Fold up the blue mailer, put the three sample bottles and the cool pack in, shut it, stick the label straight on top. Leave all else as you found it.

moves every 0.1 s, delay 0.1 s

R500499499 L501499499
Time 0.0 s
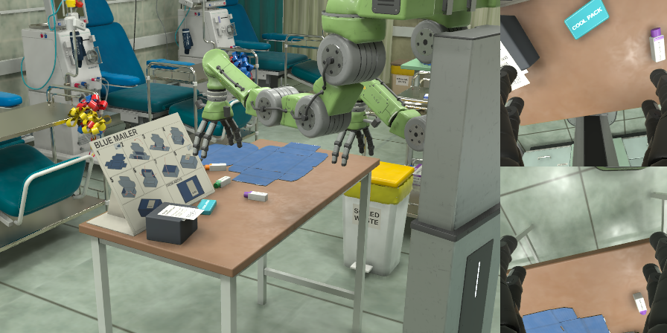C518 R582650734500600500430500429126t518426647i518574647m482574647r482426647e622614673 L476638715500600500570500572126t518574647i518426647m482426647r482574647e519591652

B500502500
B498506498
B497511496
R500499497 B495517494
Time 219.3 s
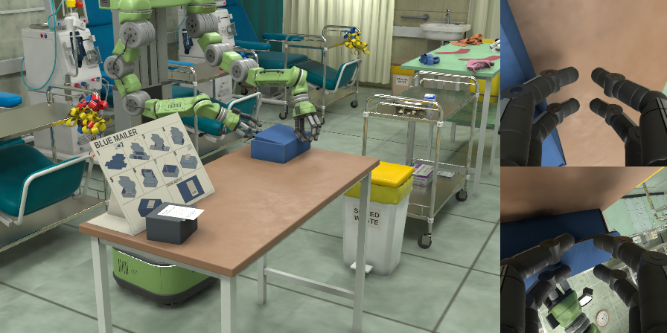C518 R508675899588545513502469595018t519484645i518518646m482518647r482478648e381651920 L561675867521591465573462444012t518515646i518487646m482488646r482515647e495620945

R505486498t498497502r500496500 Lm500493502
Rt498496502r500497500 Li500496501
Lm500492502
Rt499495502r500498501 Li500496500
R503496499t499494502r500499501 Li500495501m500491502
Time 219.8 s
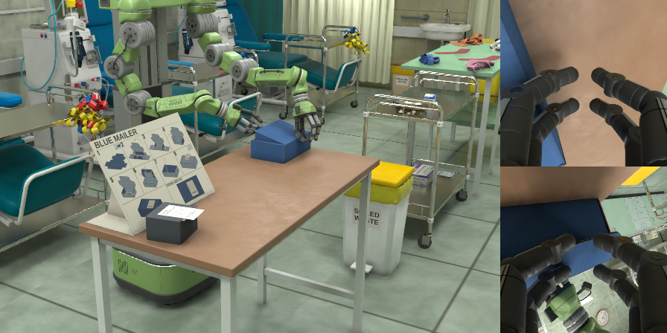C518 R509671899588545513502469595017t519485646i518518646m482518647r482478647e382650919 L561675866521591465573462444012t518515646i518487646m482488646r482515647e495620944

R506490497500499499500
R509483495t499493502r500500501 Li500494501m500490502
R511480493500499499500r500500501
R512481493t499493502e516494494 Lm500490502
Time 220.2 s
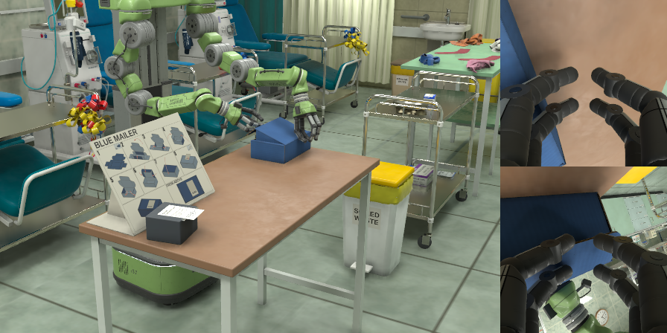C518 R510668898588545513502469595017t518484646i518518646m482518647r482480647e384650918 L561675866521591465573462444013t518515646i518486646m482487646r482515647e495620944

R513486493499499498500t499493502r500499500 Lm500490502
R513491493498500497500
R510502494501500503500t499494502 Li500495502
R506510496505500509500 Lm500490502
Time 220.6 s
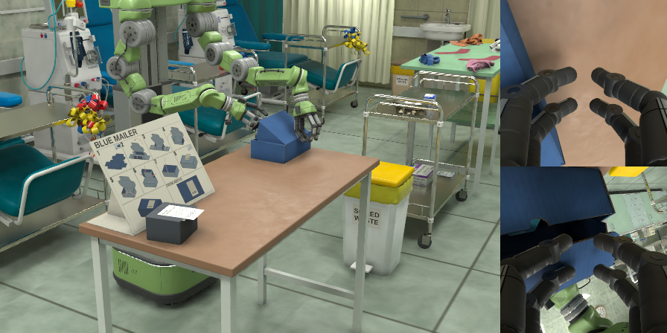C518 R515663895589543513500470595020t518482647i518518646m482518647r482483646e389648916 L561674866521591465573462444014t518515646i518485646m482486647r482515647e495619944

R503516498505500508500r500495502 L497503502
R502519500t500502499r500493503
R501521501t501505498r500492503
R501518500r500491504 Li500498500
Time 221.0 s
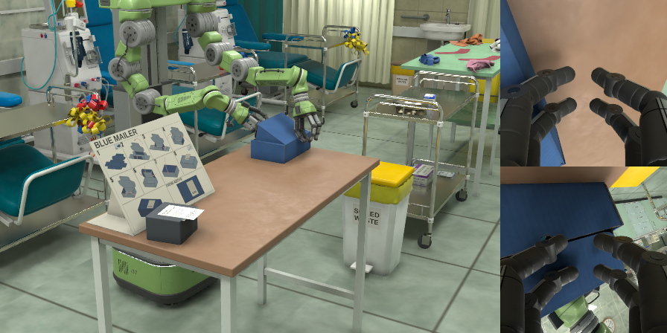C518 R516669894585550516503465594025t517477649i518518646m482518647r482486645e392648915 L561674866521591465573462444015t518515646i518483647m482485647r482515647e495619944

R501512500r500490504
hold
Rr500489504 Li500498500
Rr500489504
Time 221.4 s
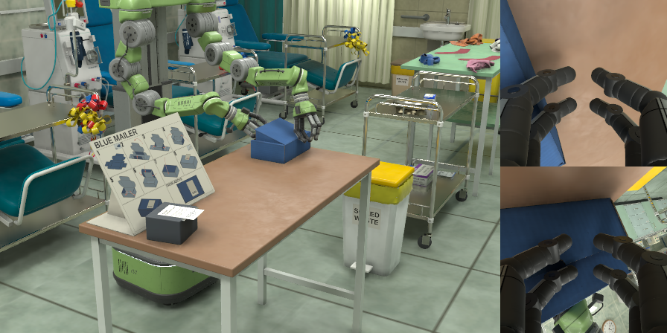C518 R516675894585550516503465594020t518481647i518518646m482518647r482485646e392649915 L561674866521591465573462444015t518515646i518484647m482485647r482515647e495619944

Rr500488503
hold
Rr500489502
Rr500489502 Li500498500
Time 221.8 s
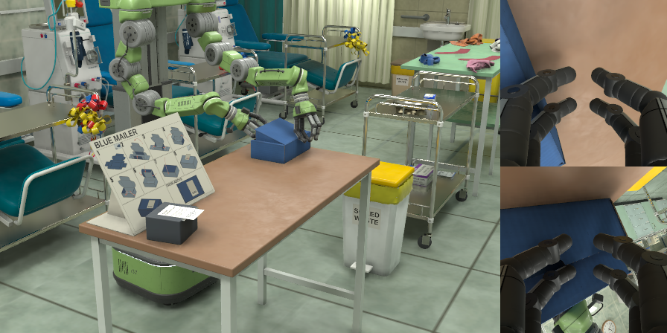C518 R516675894585550516503465594020t518481647i518518646m482518647r482483647e392649915 L561674866521591465574462444014t518515646i518484647m482485647r482515647e495619944

R498497501
R489496505r500489502
R480493505500500501500 L496498505499496501500i500499501
R475487493501501505500r500493501 L493481513497483505500i500499501e494512507
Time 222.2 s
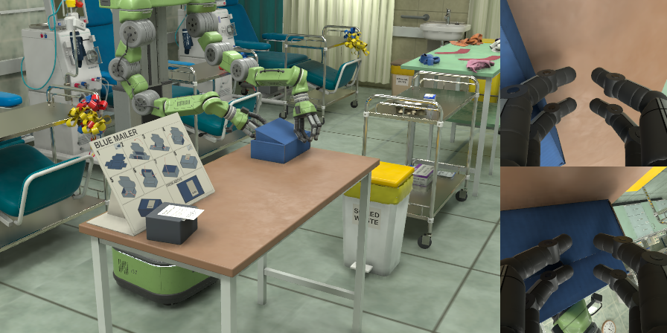C518 R514674895585550516503465594020t518481647i518518646m482518647r482479648e390649916 L561674866520591465574462444015t518515646i518484646m482485647r482515647e495619944

R473481479502503509500r500499500e498497500 L489466520494470510500i500501500e491512512
R474477468503504513500r500507499 L483464525492461513500m500503499
R476476461503504514500r500509498 L477474526492458515500m500507498
R477475458503504515500 L473481521493456516500i500501500m500508498
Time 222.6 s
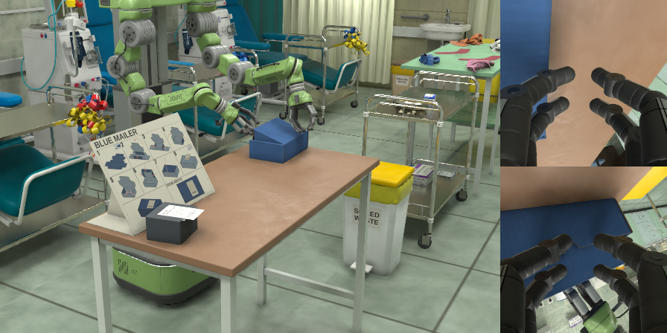C518 R503668888579560515511463592020t518481647i518518646m482518647r482474648e388647916 L556664874522592466593470479015t518515646i518484647m482477648r482515647e490624949

R476475457502504515500 L471485516495456517500
R476475456502504515500 L469487512496456518500
R479479462502503513500 L469489511496456518500
R487486478501502508500 L468491511496457517500
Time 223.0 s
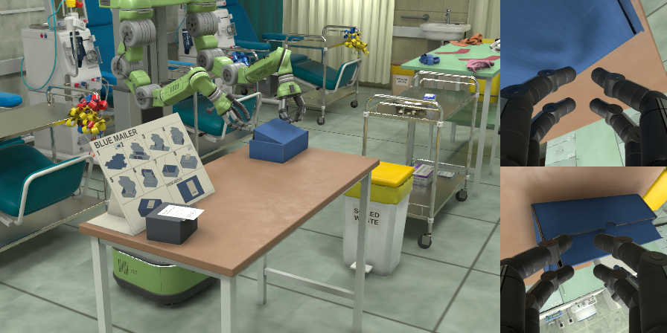C518 R493659870566574514524463590020t518482647i518518646m482518647r482481647e397640908 L544658881520594472591493541014t518515646i518485647m482484647r482515647e484625954

L470497511496462515500
L477508510498474510500
L484517508499487506500
L490521506
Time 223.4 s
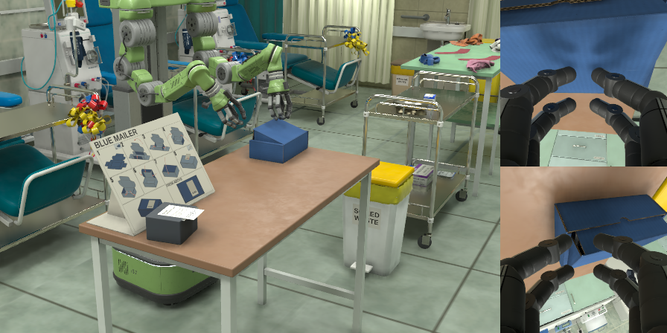C518 R489656865561578513528463589020t518481647i518518646m482518647r482481647e399637905 L532657886515596476557512581014t518515646i518485647m482485646r482515647e478625957

R500499500 L493522504500499501500
L494523504
L495521503
L497514502t500501501
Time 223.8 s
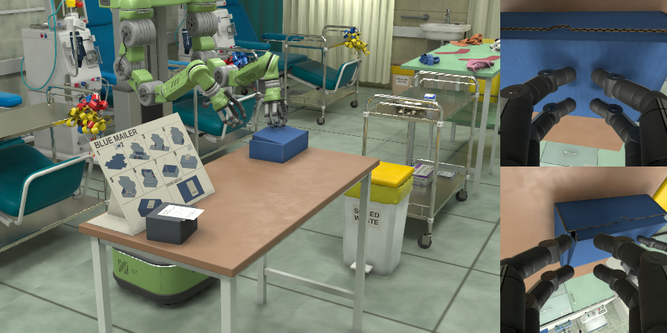C518 R490656864561578513528463589020t518481647i518518646m482518647r482481647e400637905 L529666888514596476553513584014t518514646i518485647m482485646r482515647e475630960

L498508502
L499505501
L499504501t501502501
hold
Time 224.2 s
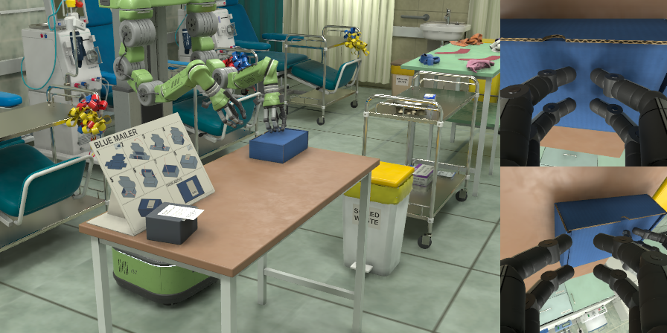C518 R489656865561578513528464589020t518481647i518518646m482518647r482481647e399637905 L529670888514596476553513584013t518514646i518485647m482485646r482515647e474632961

hold
Lt501503501
hold
R500499501
R501499501 L499503501t501504502
Re500491500
Re499492501 Le500502500
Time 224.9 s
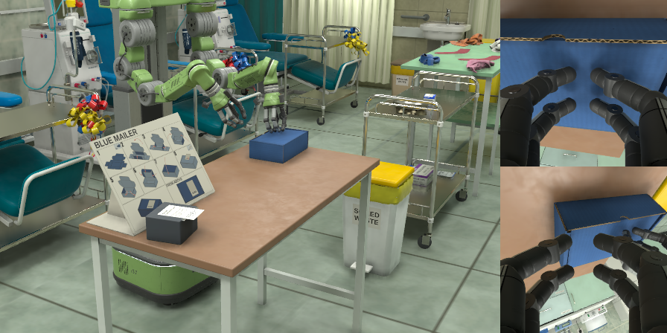C518 R490655865561578513528464589020t518481647i518518646m482518647r482481647e400637905 L529670888514596476553513584013t518514646i518485647m482485646r482515647e474632961

hold
L499503501t501505502
L499496501
L499485501
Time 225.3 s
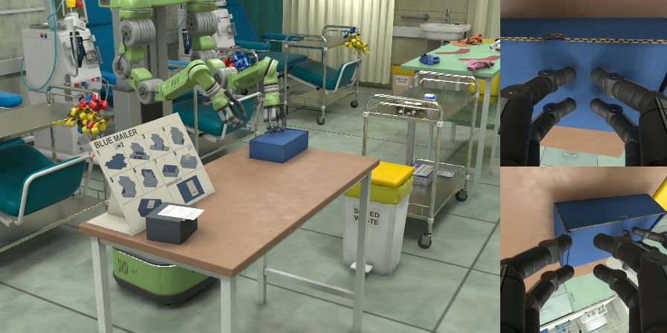C518 R490656865561578513528463589020t518481647i518518646m482518647r482481647e399635905 L529670888514596476553513584013t519514646i518485647m482485646r482515647e474632961

L499475501t500503501
L499472501t499498499
L499480501t499497499
hold
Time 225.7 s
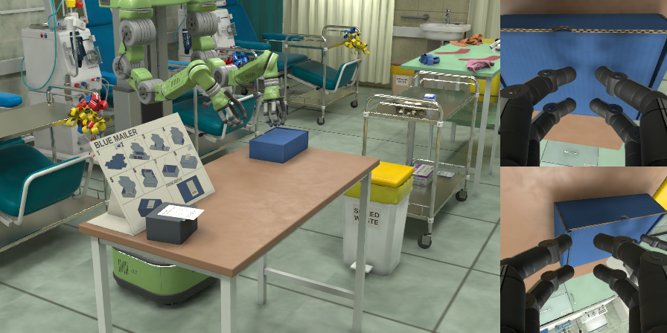C518 R490656864561578513528463589020t518481647i518518646m482518647r482481647e399635905 L528662888514596476553513584018t519518648i518485647m482485646r482515647e475628960

hold
hold
hold
L499499501
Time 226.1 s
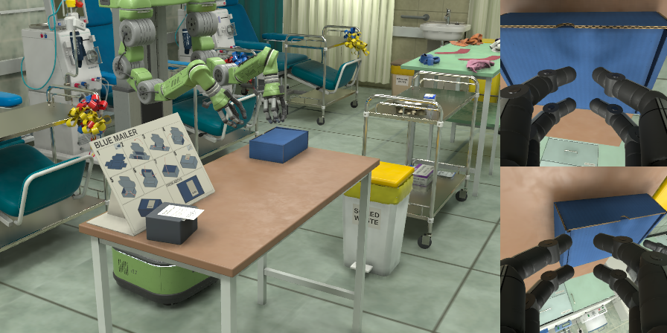C518 R490656864561578513528463589020t518481647i518518646m482518647r482481647e399635905 L528660888513596476553513584015t518516647i518485647m482485646r482515647e475627960

B501499501
B503494508
B508485519
B515475531
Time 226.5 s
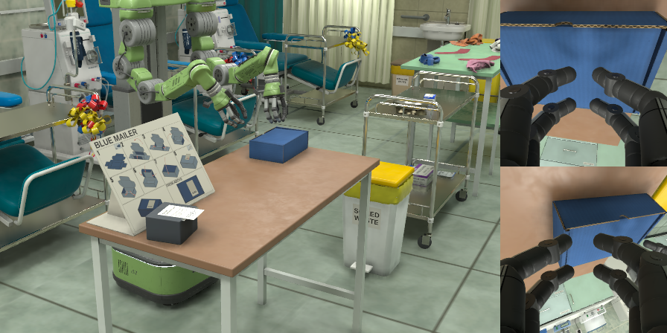C518 R491655865560578514526464589020t518481647i518518646m482518647r482481647e399635904 L529660889514596476552514584015t518516647i518485647m482485646r482515647e475627959

B521467542
R499502495 B526460551
B530453560
B533448566
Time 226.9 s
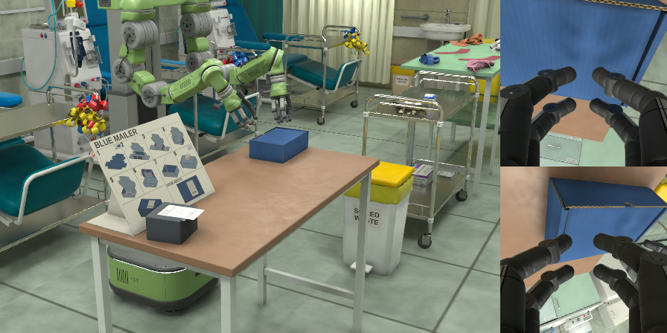C518 R503655859558578522514464592020t518481647i518518646m482518647r482481647e406635889 L537660888517596478541513590015t518516647i518485647m482485646r482515647e474627952

B535446571
B537444574
B538443574
B537444572
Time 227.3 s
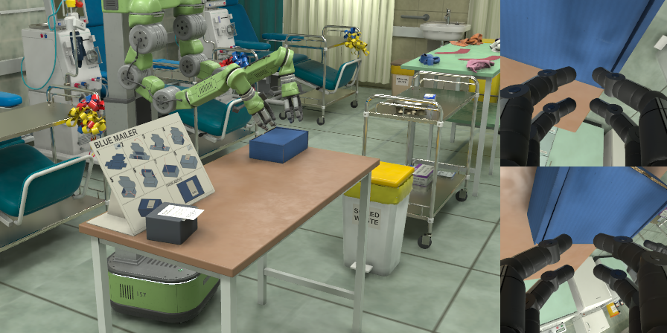C518 R522655856552578534495464593020t518481647i518518646m482518647r482481647e421635865 L550660891521596482520513597015t518516647i518485647m482485646r482515647e475627941

B535447569
B532452564
B528457556
B523463547
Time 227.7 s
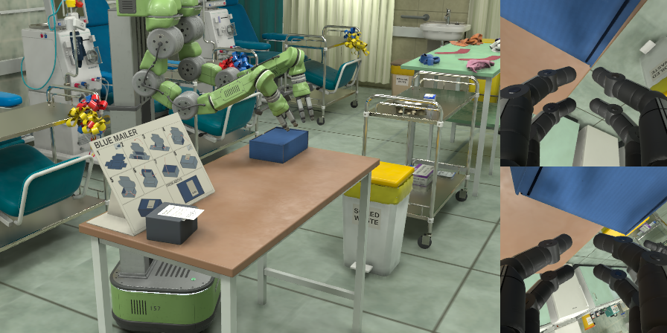C518 R542656855544578544476463590020t518481647i518518646m482518647r482481647e441635844 L562660896524596487501513599015t518516647i518485647m482485646r482515647e478627930

B518471537
B512480526
B506489514
hold
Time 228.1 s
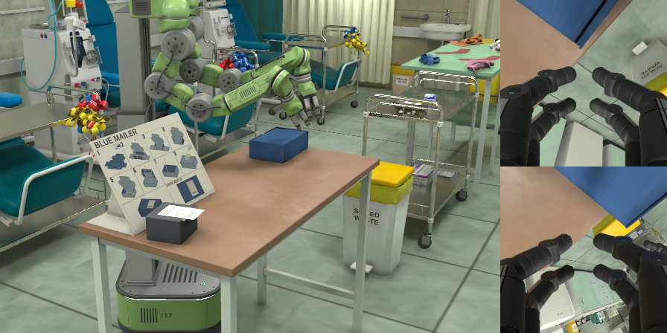C518 R551656857540578548467463587020t518481647i518518646m482518647r482481647e453635834 L567660899525596490491513599015t518516647i518485647m482485646r482515647e480627924

hold
hold
hold
hold
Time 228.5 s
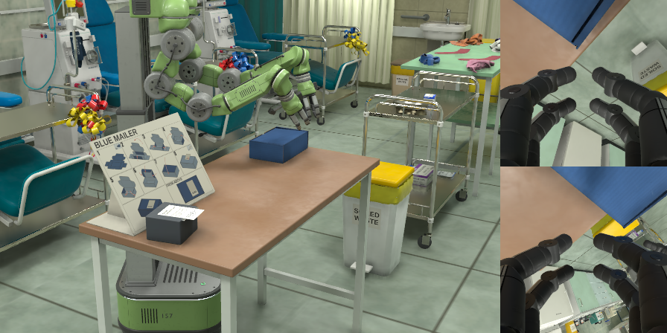C518 R550655858540578548467464587020t518481647i518518646m482518647r482481647e454635834 L566660900525596489491514599015t518516647i518485647m482485646r482515647e480627923

R507505478500512507500t500498500i500503500m500503500r500498500 Lt500502500i500498500m500498500r500503500
R512509458500524514500t500492500i500509500m500509500r500492500 Li500497500m500497500
R514510449499529516500t500490500i500511500m500511500r500490500
R513510449498529515500
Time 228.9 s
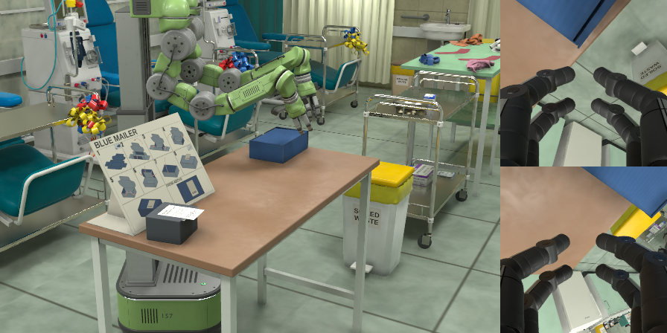C518 R554658846539583539492461592029t518477647i518522646m482522647r482478647e457633832 L567660900525596489491513599018t518517647i518483647m482483646r482517647e480627923

R510509449498531514500r500495500
R505508449498533514500
R494505450498534513500
R482502450497534511500
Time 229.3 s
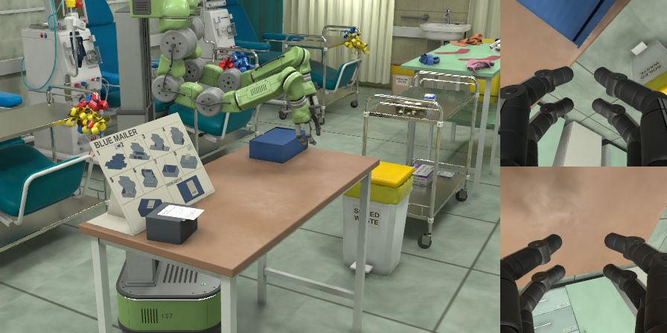C518 R558663824533592521541466584041t518471647i518529646m482529647r482471647e465628828 L567660900525596489491513599020t518518647i518482647m482482647r482518647e480627923

R474500452496533510500
R470500454496533509500
R470499456495533508500
R470499456495533507500e493500496
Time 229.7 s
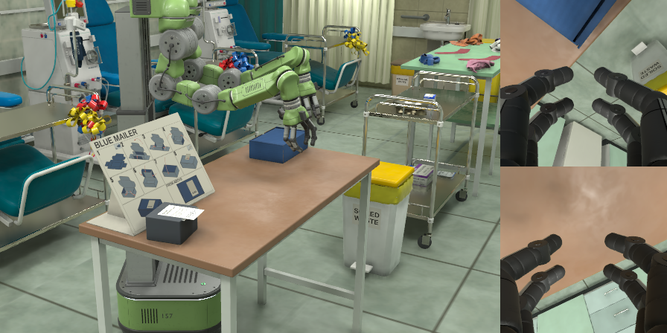C518 R547663803526597502580477555041t518471647i518529646m482529647r482471647e462625826 L567660900525596489491513599020t518518647i518482647m482482647r482518647e480627923

R470499455494533506500e496505495 Le502500500
R470500454493533505500
R470500455493533504500
R470500455492533503500
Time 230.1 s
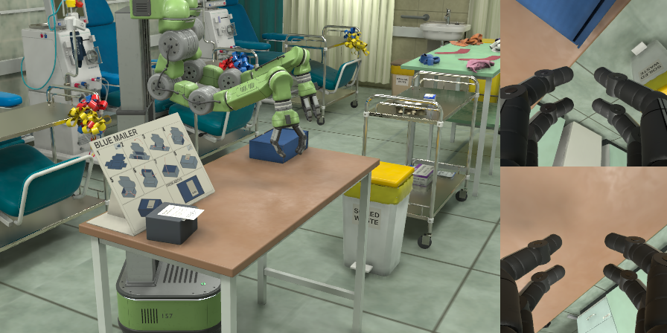C518 R534663783515598485598487512041t518471647i518529646m482529647r482471647e459626824 L567660900525596489491513599020t519518647i518482647m482482647r482518647e481627923

R470499455491533501500
R470499455490533500500
R470500456490532499500
R471499455489532499500
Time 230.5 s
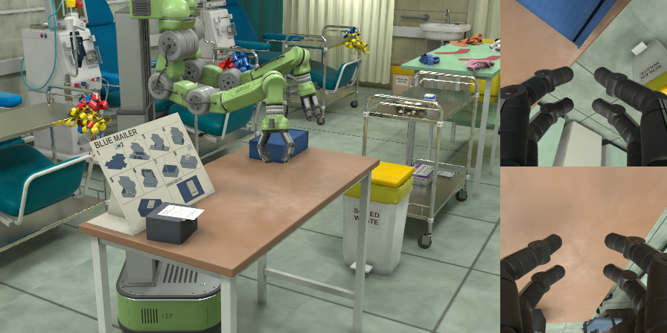C518 R521663763502595469593487466041t518471647i518529646m482529647r482471647e457626822 L567660900525596489491513599020t518518647i518482647m482482647r482518647e480627923

R471499455488532498500
R471500455487531497500
R470500455485531496500
R470500454484530495500
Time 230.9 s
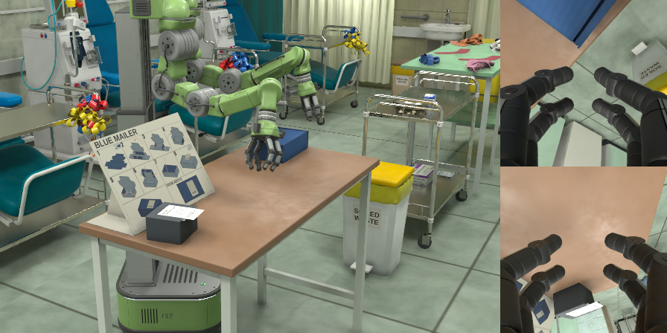C518 R508663743487589456568476430041t518471647i518529646m482529647r482471647e458626818 L567660900525596489491513599020t518518647i518482647m482482647r482518647e480627923

R471500455484529495500
R471500455483529494500
R471500455482528493500
R471500455481527493500
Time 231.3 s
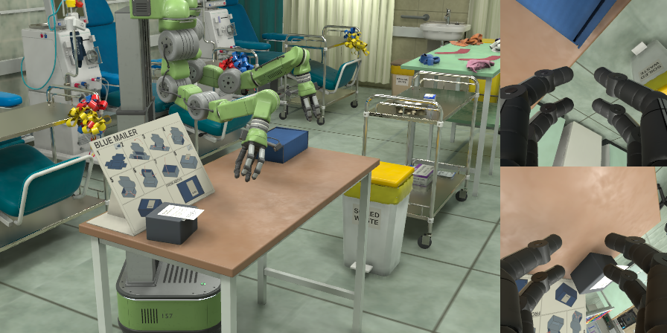C518 R495663723472579446530454417041t518471647i518529646m482529647r482471647e459628812 L567660900525596489491513599020t519518647i518482647m482482647r482518647e480627923

R471499454480527492500
R471500454479526492500
R471500455478525492500
R472502455478524492500
